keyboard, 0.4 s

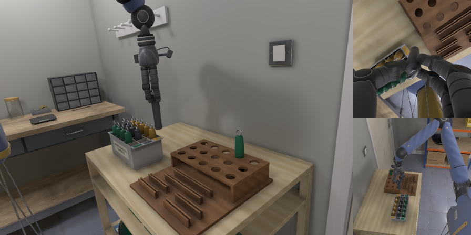R -96 143 792, 1 100 6, -2 6 -100, 15, tips 0 -20 175, 15 18 177, -15 17 178. Base. Camera 432, -3 28 96, 100 10 0

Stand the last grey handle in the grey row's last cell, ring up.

> a61 f26 w31 x15
